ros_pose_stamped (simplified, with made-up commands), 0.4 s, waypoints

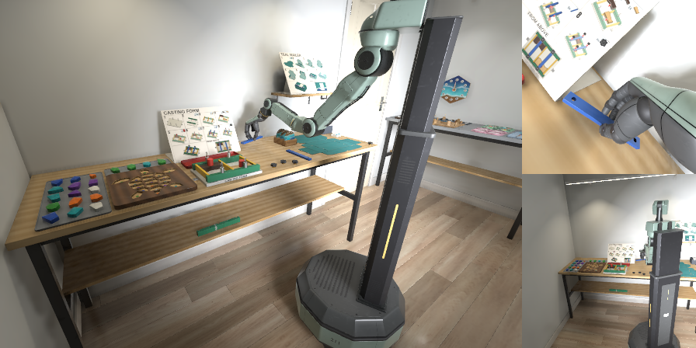R 767 -220 64, 3 -2 -100, 99 -14 3, 18, tips 20 37 149, 31 74 150, 8 74 150, -14 51 69. Base. Camera -40 1166 488, 43 -81 -39, -88 -47 1
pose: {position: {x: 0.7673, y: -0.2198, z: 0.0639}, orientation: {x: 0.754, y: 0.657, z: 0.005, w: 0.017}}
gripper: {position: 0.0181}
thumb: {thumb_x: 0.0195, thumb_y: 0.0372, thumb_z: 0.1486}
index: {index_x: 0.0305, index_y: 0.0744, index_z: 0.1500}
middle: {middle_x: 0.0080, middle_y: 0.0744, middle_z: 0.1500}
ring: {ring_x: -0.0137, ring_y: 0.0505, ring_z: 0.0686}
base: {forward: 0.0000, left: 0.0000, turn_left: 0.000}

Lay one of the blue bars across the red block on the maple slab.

pose: {position: {x: 0.7348, y: -0.1277, z: 0.0807}, orientation: {x: 0.649, y: 0.760, z: 0.007, w: 0.008}}
gripper: {position: 0.0035}
thumb: {thumb_x: 0.0217, thumb_y: 0.0620, thumb_z: 0.1404}
index: {index_x: 0.0287, index_y: 0.0616, index_z: 0.1459}
middle: {middle_x: 0.0073, middle_y: 0.0617, middle_z: 0.1448}
ring: {ring_x: -0.0137, ring_y: 0.0507, ring_z: 0.0682}
